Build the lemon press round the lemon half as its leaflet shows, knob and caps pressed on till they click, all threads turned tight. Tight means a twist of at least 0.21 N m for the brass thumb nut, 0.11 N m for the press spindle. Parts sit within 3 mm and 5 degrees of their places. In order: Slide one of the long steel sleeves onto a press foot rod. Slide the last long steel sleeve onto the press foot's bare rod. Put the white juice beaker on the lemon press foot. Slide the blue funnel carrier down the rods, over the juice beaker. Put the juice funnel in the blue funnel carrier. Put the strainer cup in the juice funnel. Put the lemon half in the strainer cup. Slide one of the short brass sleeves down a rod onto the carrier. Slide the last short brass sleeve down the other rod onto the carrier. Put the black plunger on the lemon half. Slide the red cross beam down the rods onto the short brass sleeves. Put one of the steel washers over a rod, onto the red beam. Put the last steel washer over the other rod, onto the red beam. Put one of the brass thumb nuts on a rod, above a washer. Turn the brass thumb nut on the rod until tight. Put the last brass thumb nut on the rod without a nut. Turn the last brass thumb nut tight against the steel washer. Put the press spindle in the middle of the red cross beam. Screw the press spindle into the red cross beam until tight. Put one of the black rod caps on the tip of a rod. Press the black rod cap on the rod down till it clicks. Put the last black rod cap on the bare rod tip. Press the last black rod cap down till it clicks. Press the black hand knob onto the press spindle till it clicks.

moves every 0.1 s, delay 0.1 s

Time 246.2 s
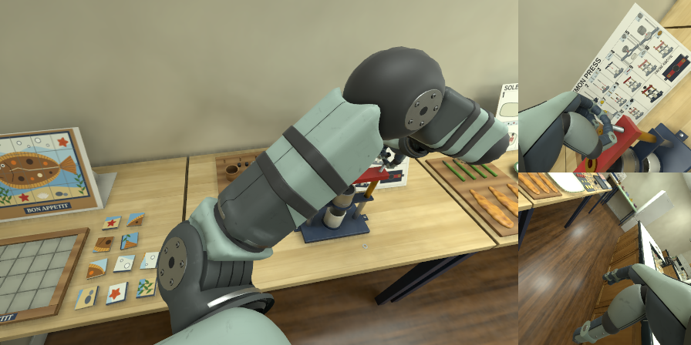C547 R611594222500600500600500500081t513492603i520586605m505588606r491534555e555510172 L583605359498600502517502401000t514466591i516457592m506464562r492466555e532530306 E565546

L501481498500504500500t500499499i500502499r500500498
L506475494500511500500t500505501i499494500m499500500r501500500
L508474490500516500500t500511501i498486500m500500502r500500501
L507479487499517500500t500513500i498485500r500500502
L503493484499516500500
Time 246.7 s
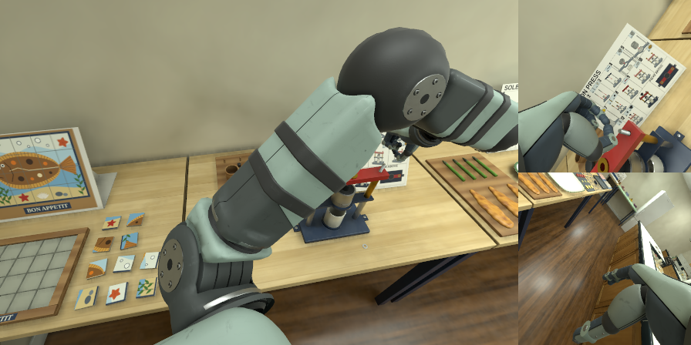C547 R611594222500600500600500500081t513492603i520586605m505588606r491534555e555510172 L586595356498600502499502400003t514472591i515449592m505464561r492466554e527523303 E565546

L497510480499516499500
L492524475499516499500
L489533471499517500500
L490539471499517500500
L492543474499517499500
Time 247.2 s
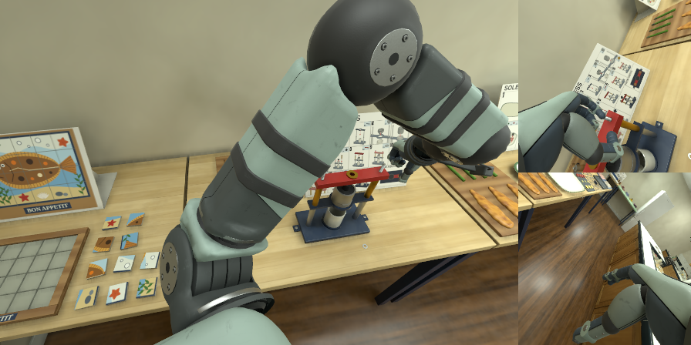C547 R611594222500600500600500500081t513492603i520586605m505588606r491534555e555510172 L584605343499600501467501405015t514480590i514442592m506464562r492466555e520519306 E565546

L494546479500516499500
L497548485500515500500
L500550491499515500500
L503551496499514500500
L504551499500513500500
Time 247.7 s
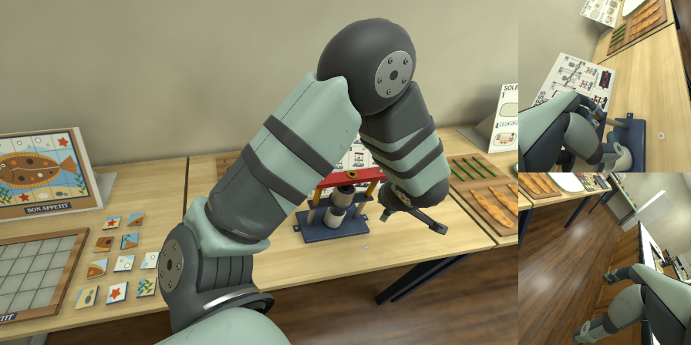C547 R611594222500600500600500500081t513492603i520586605m505588606r491534555e555510172 L583632334500600501441500420015t514480590i514442592m506464562r492466555e529530313 E565546

L505550500500512499500
L505548499500512499500
L504546500500511500500
L502538500500507500500
L500525500500503499500
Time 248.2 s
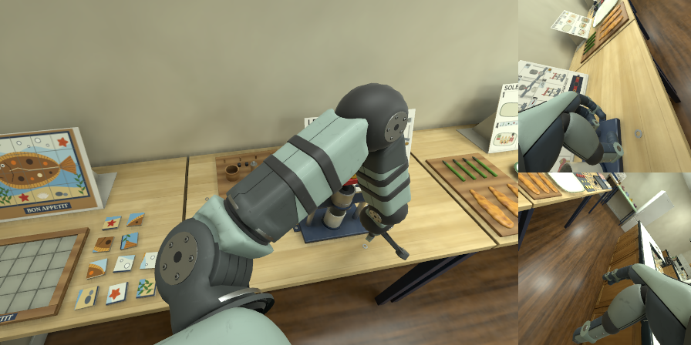C547 R611594222500600500600500500081t513492603i520586605m505588606r491534555e555510172 L586659334499600500424500435015t514480590i514442592m506464562r492466555e538550319 E565546

L500513499
hold
hold
hold
hold
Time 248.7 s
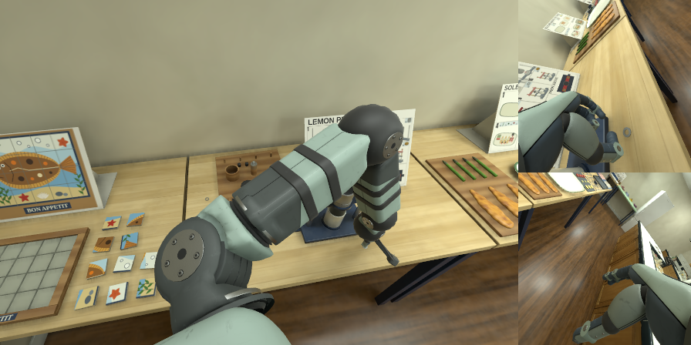C547 R611594222500600500600500500081t513492603i520586605m505588606r491534555e555510172 L587665334500600500423500436015t514480590i514442592m506464562r492466555e539553319 E565546

L499506500
L498513500
L498519500
L498522500
L498520500
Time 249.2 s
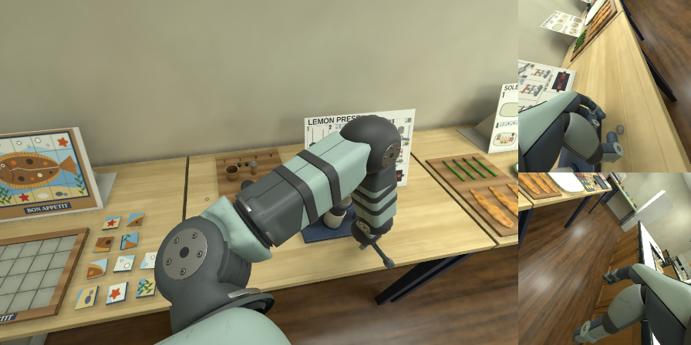C547 R611594222500600500600500500081t513492603i520586605m505588606r491534555e555510172 L586674334500600500423500436015t514480590i514442592m506464562r492466555e541560320 E565546

L499514500500500500500
L499507499
hold
Li500499500
hold
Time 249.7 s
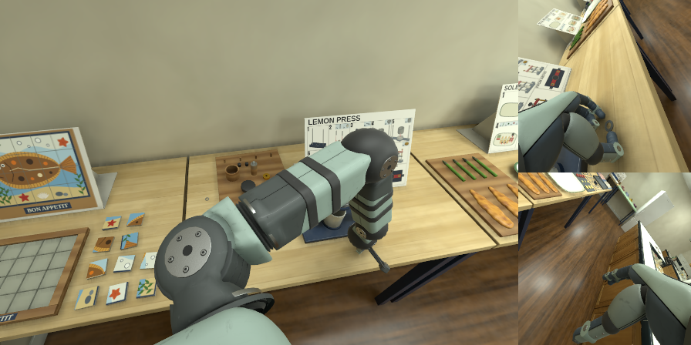C547 R611594222500600500600500500081t513492603i520586605m505588606r491534555e555510172 L586677334500600500424500436015t514480590i514441591m506464562r492466555e543564320 E565546

hold
L499501499502500498500
L499501499504500496500t500498500i500501501
Lt500495501i500504501
L499501500501500499500t501496501
Li501505500
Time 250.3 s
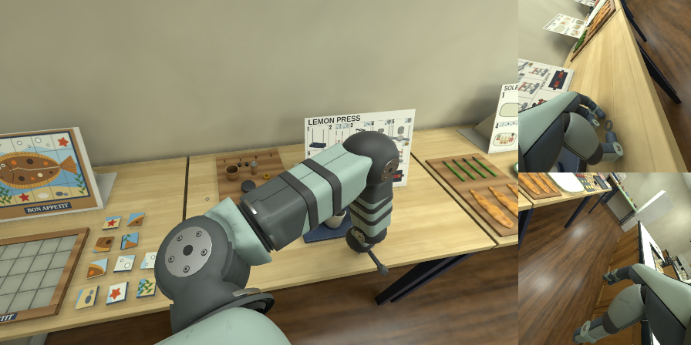C547 R611594222500600500600500500081t513492603i520586605m505588606r491534555e555510173 L587677334504600504424505436012t514478590i514443592m506464562r492466555e543565319 E565546

Lt501498500i501505500
Li501505500
Lt500498500i500505500
Lt500497500i500505500
Lt500497501i500505500
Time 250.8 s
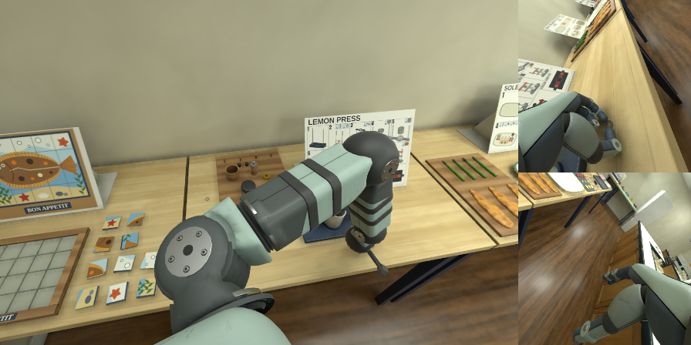C547 R611594222500600500600500500081t513492603i520586605m505588606r491534555e555510172 L587677334504600504424506436005t514475590i515450592m506464562r492466555e543565319 E565546

Lt500499501i500503501
Lt500499500i500502499
Lt501497498i501504497m500500498r500500497
Lm500500497
Lt501495499i501505498
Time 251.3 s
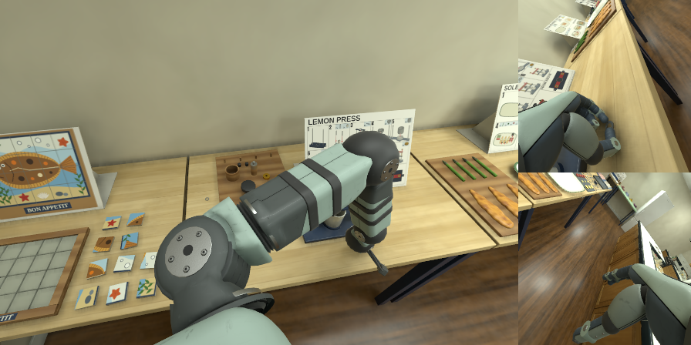C547 R611594222500600500600500500081t513492603i520586605m505588606r491534555e555510172 L587677334504600504424506436004t515474590i515451592m506464560r492466553e543565319 E565546

Lm500500497r500500498
hold
Lm500500497r500500498
hold
L498498499m500500497r500500498
L498495499
L499492500
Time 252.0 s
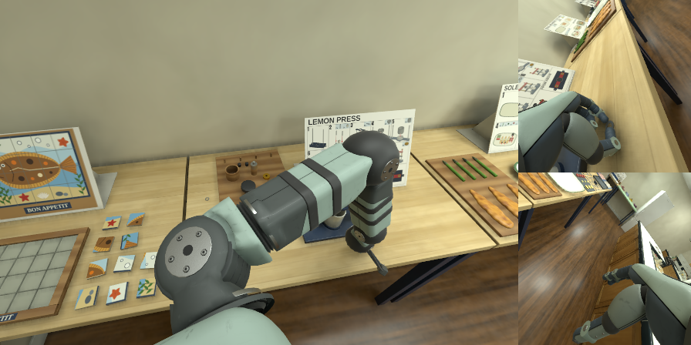C547 R611594222500600500600500500081t513492603i520586605m505588606r491534555e555510172 L586676334504600504424506436004t515474591i515452592m506464556r492466550e543564319 E565546

L499490500t500495497m500499499r500499499
L499489500
L499490499
hold
L500498500t500497498i501504498
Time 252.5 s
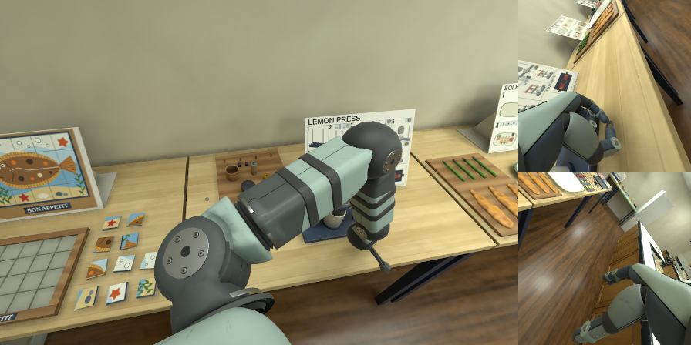C547 R611594222500600500600500500081t513492603i520586605m505588606r491534555e555510172 L586671334504600504424506436005t515474591i515452592m506463554r492465549e542560319 E565546

Lt500497499m500500502
Lr500500501
L499498500m500500502
L499493500
L499485500500501499500
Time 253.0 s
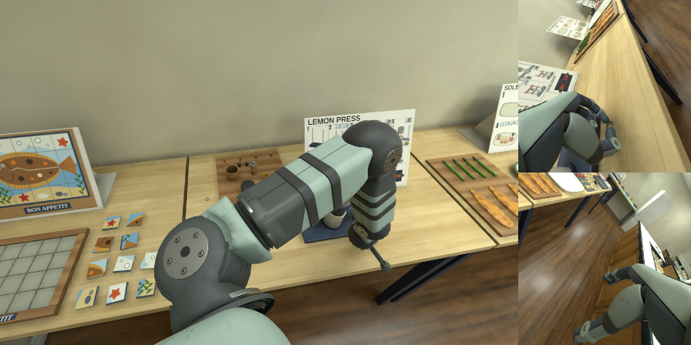C547 R611594222500600500600500500081t513492603i520586605m505588606r491534555e555510172 L586671334504600504424506436005t515475591i516452592m506463556r492465550e541558319 E565546

L498473500500502499500
L497463502500503500500
L497455504500505501500e478463505
L497451504500506500500
L496450504499506500500
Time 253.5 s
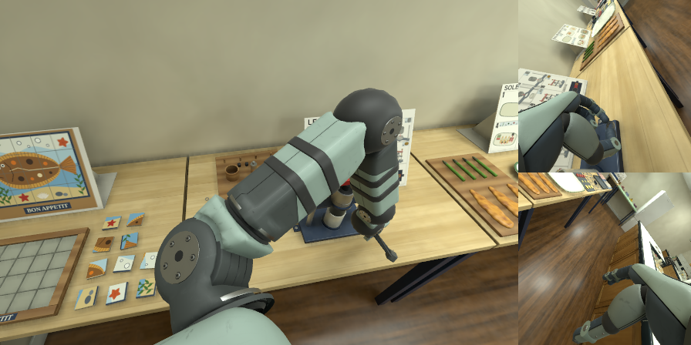C547 R611594222500600500600500500081t513492603i520586605m505588606r491534555e555510172 L585649336505600504419506442005t515475591i516452592m506463556r492465550e532540321 E565546

L496449504499507500500
L497449505500507500500
L497450506500507500500
L498451510500508501500
L499451515500510501500
